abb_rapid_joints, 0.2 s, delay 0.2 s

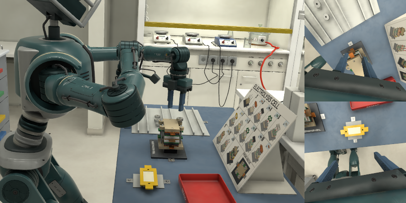R joints 94 60 -68 143 113 -103 86, 256 -202 216, -1 0 -100, 0 -100 0, 110. L joints 88 28 -81 90 -91 99 -76, 488 104 156, -1 1 -100, 66 -75 -1, 42. Torso joints 373. Base. Camera 128 -1343 619, 17 94 -29, 99 -16 5
T_ROB_R: MoveAbsJ [94.5,60.4,-68.4,143.3,112.7,-103.3,86.0], vmax, fine, tool0;
T_ROB_R: g_MoveTo 110.0;
T_ROB_L: MoveAbsJ [88.2,27.8,-81.0,90.1,-91.3,98.6,-76.3], vmax, fine, tool0;
T_ROB_L: g_MoveTo 42.2;
Set_torso [373.0];
Set_base [0.0,0.0,0.0];

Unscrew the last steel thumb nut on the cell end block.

T_ROB_L: MoveAbsJ [87.0,19.2,-82.7,82.9,-93.4,95.8,-107.3], vmax, fine, tool0;
Set_base [0.0,0.1,0.0];
